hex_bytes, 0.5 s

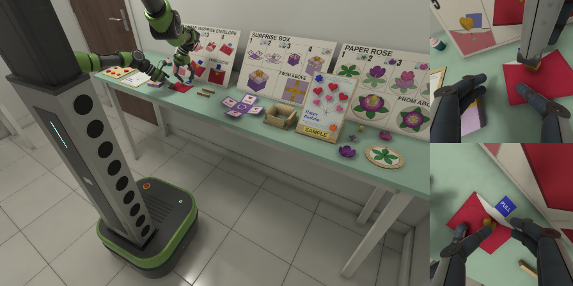R -205 606 1270, 5 100 0, 97 -5 24, 30, tips 0 -24 145, 12 23 146, -12 23 147. L -301 614 1274, 37 68 64, 63 33 -71, 50, tips 0 34 145, 12 -33 147, -12 -33 146. Base. Camera 1446, -4 65 76, 100 7 0

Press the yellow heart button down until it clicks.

8017FE877800800800C32800800800800800800800800800800800800800800800967800800800800800800800800800800800800
